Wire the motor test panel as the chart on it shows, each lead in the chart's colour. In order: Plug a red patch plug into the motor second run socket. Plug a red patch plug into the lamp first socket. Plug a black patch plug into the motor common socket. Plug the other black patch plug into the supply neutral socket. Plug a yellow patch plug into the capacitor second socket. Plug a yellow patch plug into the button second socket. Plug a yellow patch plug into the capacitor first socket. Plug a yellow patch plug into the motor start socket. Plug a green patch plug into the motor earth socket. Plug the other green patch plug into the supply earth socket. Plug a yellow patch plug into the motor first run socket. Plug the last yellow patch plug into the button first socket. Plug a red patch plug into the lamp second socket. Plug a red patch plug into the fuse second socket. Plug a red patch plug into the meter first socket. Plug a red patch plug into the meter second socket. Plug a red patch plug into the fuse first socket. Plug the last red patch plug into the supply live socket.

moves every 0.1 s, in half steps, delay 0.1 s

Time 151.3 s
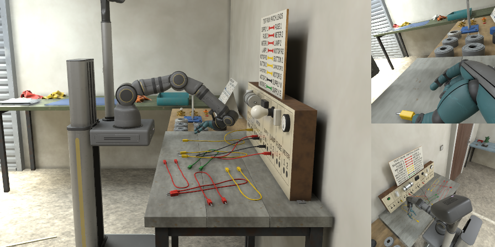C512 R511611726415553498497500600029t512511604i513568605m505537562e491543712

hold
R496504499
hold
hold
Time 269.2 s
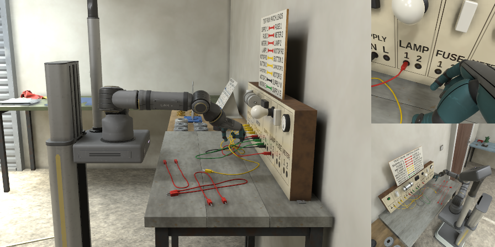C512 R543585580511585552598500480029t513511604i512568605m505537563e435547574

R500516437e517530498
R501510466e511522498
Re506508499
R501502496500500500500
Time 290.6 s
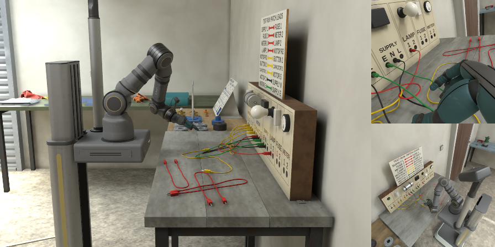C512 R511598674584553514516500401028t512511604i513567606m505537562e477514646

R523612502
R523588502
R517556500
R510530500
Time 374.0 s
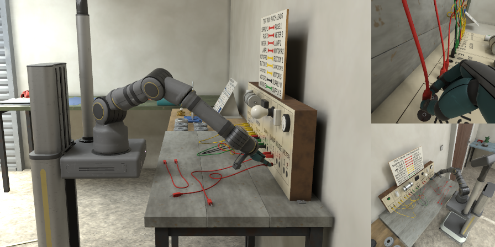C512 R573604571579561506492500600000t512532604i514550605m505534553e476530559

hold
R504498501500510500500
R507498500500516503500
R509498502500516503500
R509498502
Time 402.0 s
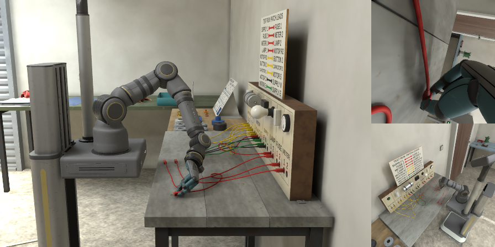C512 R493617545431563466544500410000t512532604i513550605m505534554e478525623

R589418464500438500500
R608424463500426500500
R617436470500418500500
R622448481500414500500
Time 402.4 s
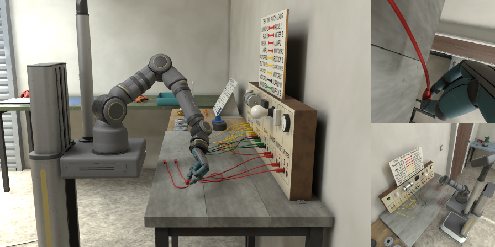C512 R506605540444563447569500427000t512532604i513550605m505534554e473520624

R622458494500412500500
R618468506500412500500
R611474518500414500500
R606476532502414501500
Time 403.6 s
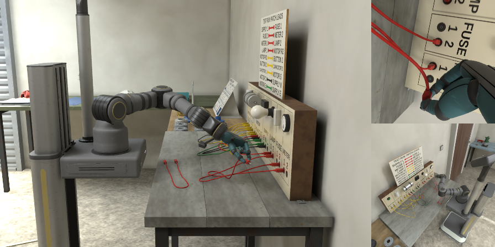C512 R550594554534564431590501544000t512532604i513550605m505534554e474553641

R514494598501412498500
R500498600503412500500
R489500602502412501500e514502485
R479500602502412501500e514508485
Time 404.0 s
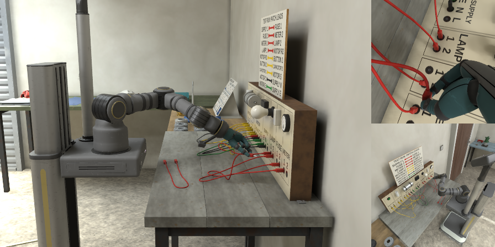C512 R554593571563564456557500582000t512532604i513550605m505534554e477553638

R470502603502412501500
R468504603503412500500e512494484
R476510605503420500500e507478490
R492514604503432500500e503464492
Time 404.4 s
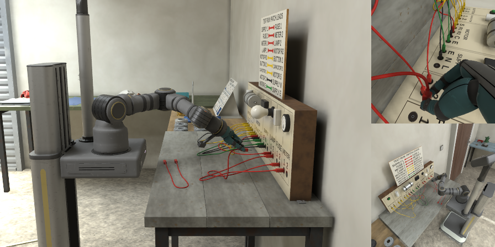C512 R551593588575565487517501599000t512532604i513550605m505534554e478553637

R516516592502452501500e498470499
R531520576e497480500
R531516548
hold
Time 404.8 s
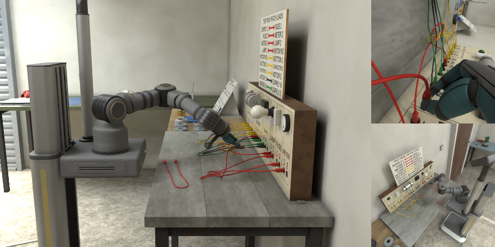C512 R552596602576565506492500600000t512532604i513550605m505534554e478550636

hold
hold
hold
hold
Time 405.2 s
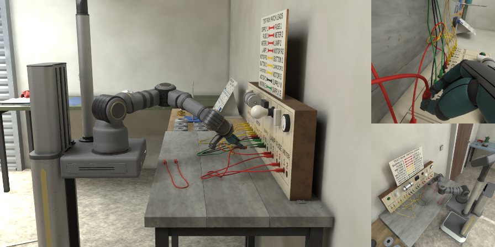C512 R554597604576565507490500600000t512532604i513550605m505534554e478549637

B500497500
B500488500
B499474500
B499459500
B498447501
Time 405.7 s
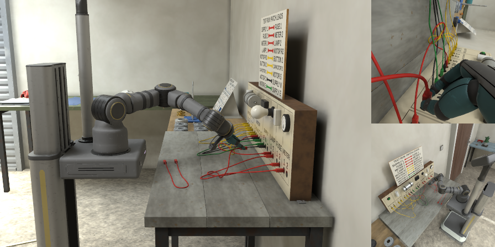C512 R554597600576565507491500600000t512532604i513550605m505534554e478549632

B498439501
B498434501
B498432500
B498434501
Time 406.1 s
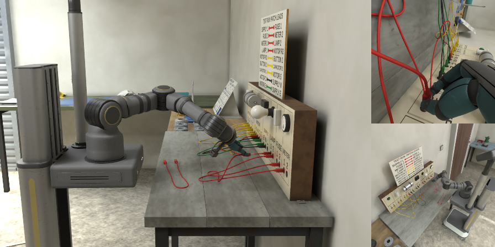C512 R553597574576565507490500600000t512532604i513550605m505534554e477549602

B498439501
B498448501
B498459500
B499473500
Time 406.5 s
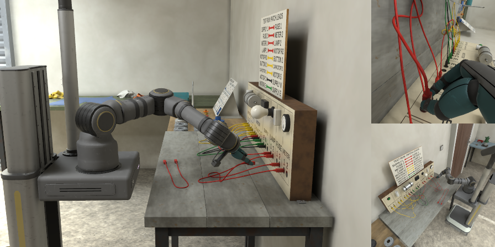C512 R553597552576565508490500600000t512532604i513550605m505534554e477549585

B500487500
hold
hold
hold
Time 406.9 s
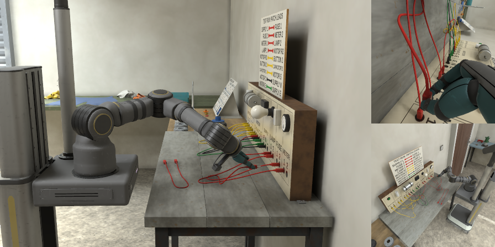C512 R553597546576565508490500600000t512532604i513550605m505534554e477549578

hold
R518486499
R538480499
R566502499
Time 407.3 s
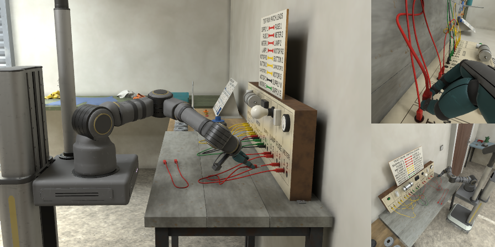C512 R554596546576565508490500600000t512532604i513550605m505534554e477549577

R581532498
R586550499
R578550499
R563534500501502498500
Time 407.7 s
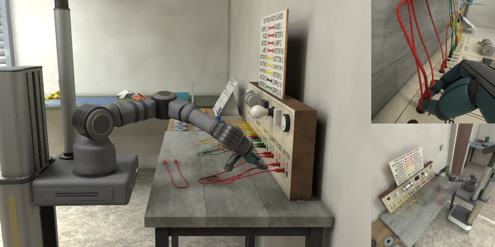C512 R565600546575565508490500599000t512532604i513550605m505534554e482552570

R546522499
Re507514488
R513506500
hold
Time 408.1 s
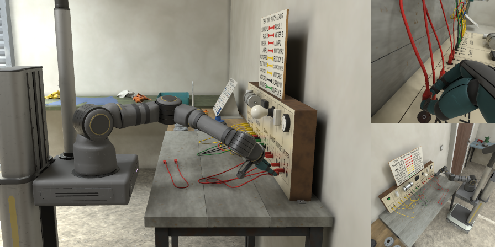C512 R572604546576565507491500600000t512532604i513550605m505534554e484554567

hold
hold
hold
R504498498500508500500
R507498498498514499500
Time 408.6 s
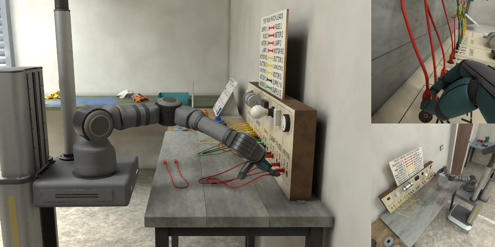C512 R573604546576565507491500600000t512532604i513550605m505534554e484555567

R508498499500516497500
R507498500
R508498499
R511498498500502500500
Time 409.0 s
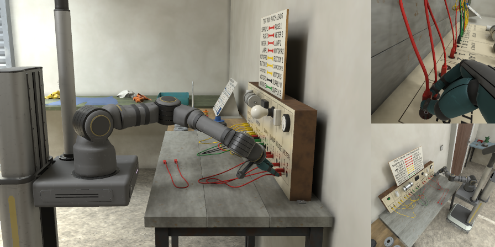C512 R574604546577564502498500600000t512532604i513550605m505534554e483554569

R514498498
R516500499
R517500498
R521500496
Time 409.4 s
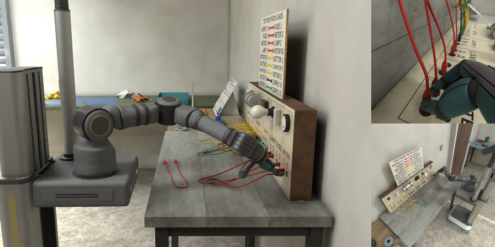C512 R576604546577564502498500600000t513532604i513550605m505534554e484554568

R524500495
R526502492
R523500492
R526502492
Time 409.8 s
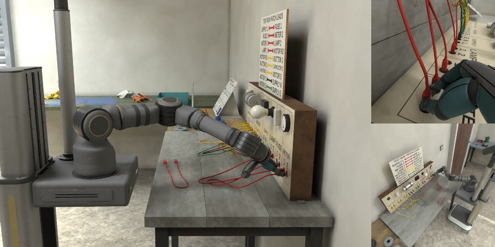C512 R578603546577564502497500600000t514533604i513550605m505534554e485555565

hold
hold
hold
hold
hold
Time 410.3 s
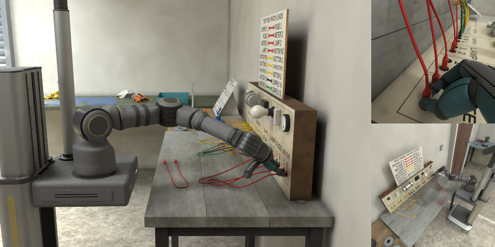C512 R579603545577564502497500600000t515534603i513551605m505534554e486555564

R505502496
R497500498
R496500499
hold
hold
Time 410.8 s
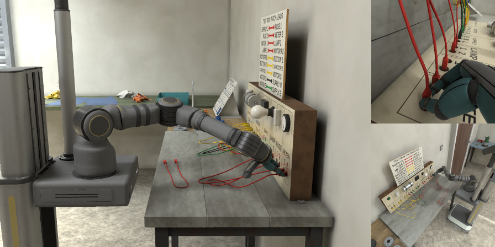C512 R578604546577564502498500600000t514533603i513551605m505534554e485554565

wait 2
Rt503523489i505475488
Rt501508497i502491497
Rt500499500i500501500
Rt500499500i500501500
Rt500499500i500501500
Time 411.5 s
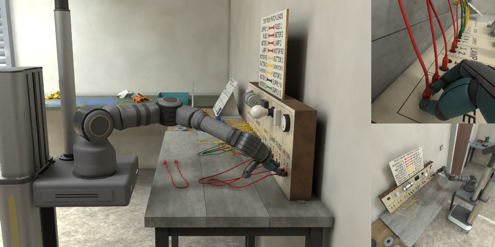C512 R578603545577564501498500600000t514532604i513553605m505534554e485554566

Rt500498500i500501500
Rt500493500i500505500m500500501
Rt500486500i500512499m500501504
Rt500482501i500515500m500502506
Rt499487501i499509500m501502506
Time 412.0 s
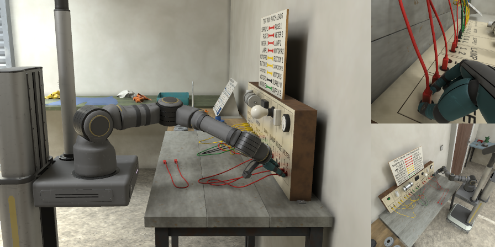C512 R578604545577564501498500600014t513522604i513562605m505534556e485554566

Rt499492500
Ri500503500m500501503
hold
Ri500504500
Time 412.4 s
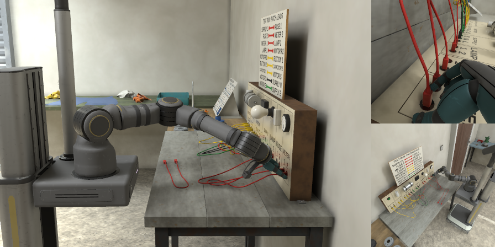C512 R578604545577564501498500600026t513512604i513566605m505536561e485554566

hold
Ri500505500
R496498502
R478488503
R453474510i500505500e473482542
R419462524500508503500e448470576
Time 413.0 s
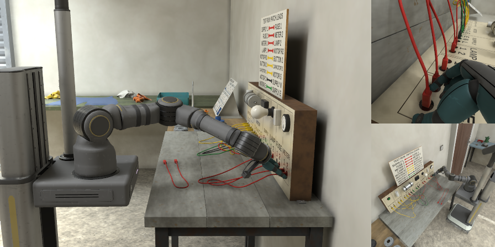C512 R576602546577564502498500600029t513511604i513568605m505536562e484553567

R391458538499520504500e420462603
R374462558501534508500i500499500e381450626
R366468575502546514500i500497500e346446632
R364478588504558521500e320448620
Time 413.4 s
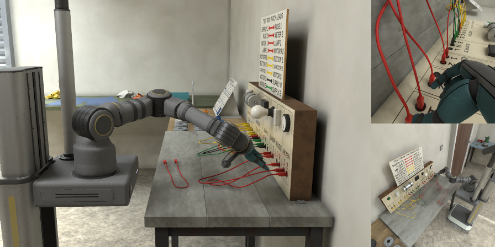C512 R562597551575565494508500600030t513511604i513570605m505536562e475549579

R369486594508566529500e304448598
R379494594514570538500e312446567
R389498592521570546500e334440535
R405500584527566550500e372434507
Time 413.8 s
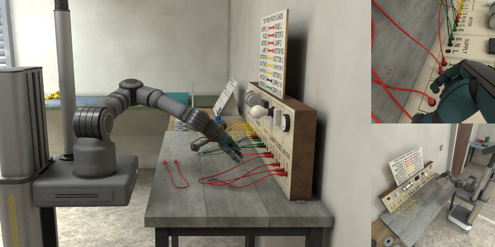C512 R541596566556578474543499590029t513511604i513568605m505536562e443539597

R418500579535560554500e410432490
R430502570542556554500
R438502566546552555500
R444504561552548554500
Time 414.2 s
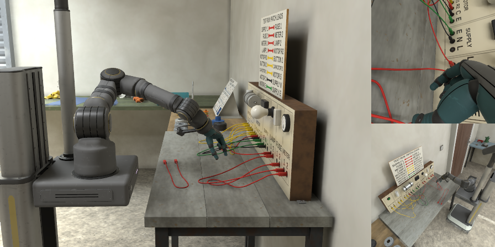C512 R528596578525594478568499573029t513511604i513568605m505536562e431529595

R447504558558546553500
R449506554563542550500e509454472
R450506550567540548500e513458472
R450510550569538544500
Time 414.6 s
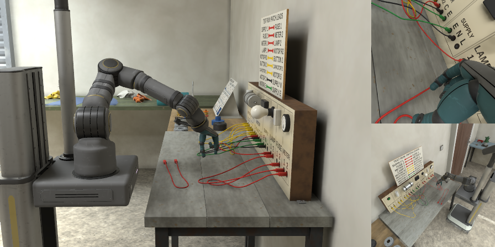C512 R519598588497600505583499555029t513511604i513568605m505536562e431522590

R450510550572538541500
R450512553574536538500
R448514553575536534500e520474477
R444518558577534530500e521486486
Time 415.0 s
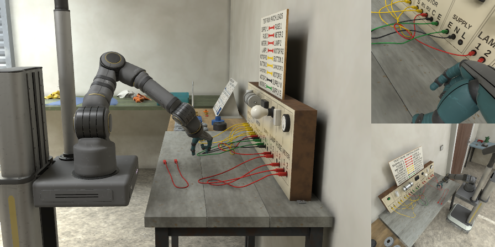C512 R511599597482589543592500538029t513511604i513568605m505536562e434516586

R439522564578534526500e517500498
R434528575574532521500e510512507
R428534586567528518500e497524520
R425544596547520510500e480532527
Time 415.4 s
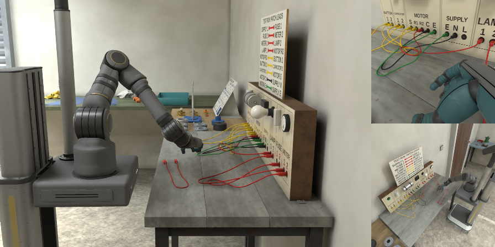C512 R501602609483563576597500522029t513511604i513568605m505536562e436517586

R424554601528512506500e463536532
R437560590e465542534
R453562572e473544532
R474546545e485536524
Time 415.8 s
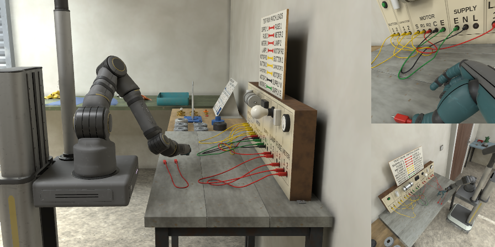C512 R491610623485553583598500517029t513511604i513568605m505536562e431523591

R488528523
hold
hold
hold
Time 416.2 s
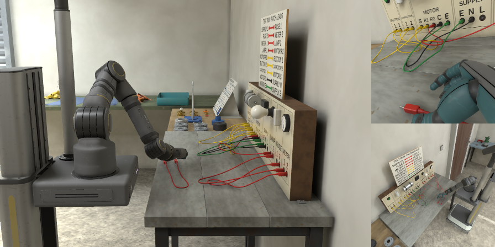C512 R490614627485553584598500517029t513511604i513568605m505536562e431526593

hold
R499502512t500503500i500497500
R496508525500502500500t500508500i500492500
R494518538t500504500i500497500
R493526542t501515498i501486498m500500498
